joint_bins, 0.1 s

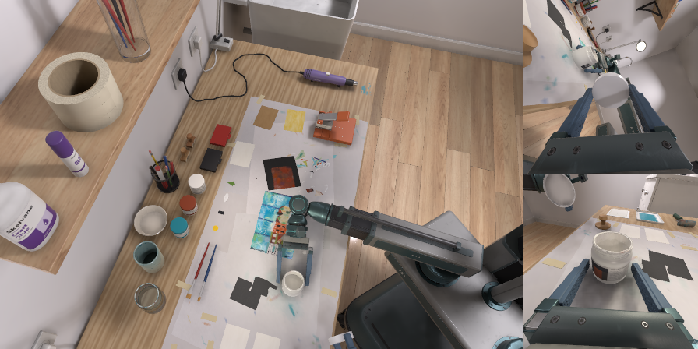R joints 49 55 34 69 -103 85, 500 -359 22, 55 76 -34, 81 -58 0, 80. L joints -9 60 43 90 -96 165, 486 -140 104, -26 -97 0, -25 7 97, 66. Torso joints 375. Camera 741 -158 1252, -25 -41 -88, -87 50 1

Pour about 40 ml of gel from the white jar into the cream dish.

126 128 128 128 130 129 253 128 128 128 128 128 128 177 128
